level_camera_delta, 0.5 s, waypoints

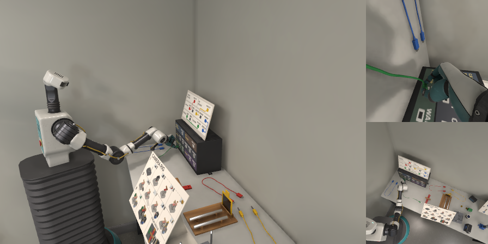R -74 773 1626, 69 69 23, -26 -6 96, 4, tips 14 33 124, 16 58 126, 6 46 62, -10 43 56, -22 42 50. Base. Camera 824, -1 33 94, 100 2 0

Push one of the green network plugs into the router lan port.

R506500502501493499496t502514496i502485495m500500500r500500500l501500500 B500500500
